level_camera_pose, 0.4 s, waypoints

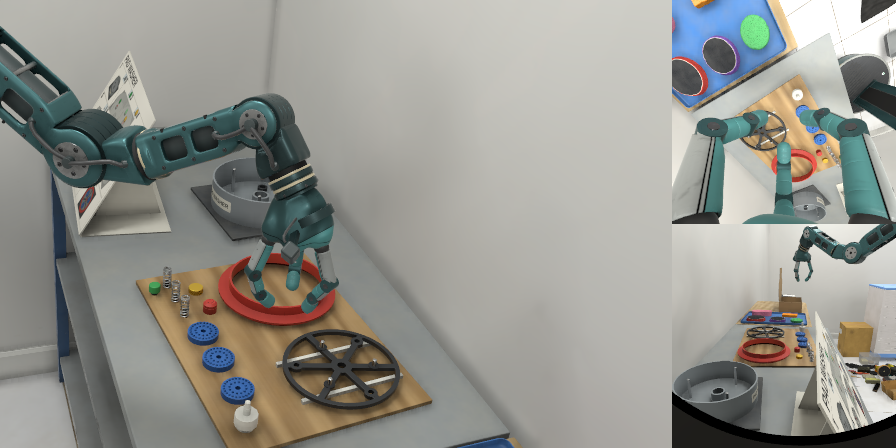R 23 642 939, 1 100 0, -82 1 57, 44, tips 0 -30 152, 26 15 152, -27 15 152. Base. Camera 945, 7 49 87, 99 -13 0
R506660485501600500418501557044t500500500i500500500m500500500 B500500500

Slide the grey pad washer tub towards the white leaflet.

R505661485501600500418501557044 B500500644
